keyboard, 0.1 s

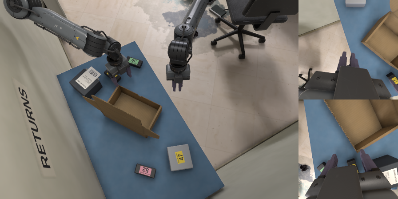R -148 877 458, 11 97 -20, -77 -4 -64, 72. L 113 810 377, 6 96 -27, -100 7 1, 14. Camera 988, -1 93 37, 100 2 0

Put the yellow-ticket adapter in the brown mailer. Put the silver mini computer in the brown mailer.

R> d2 s1 L> d3
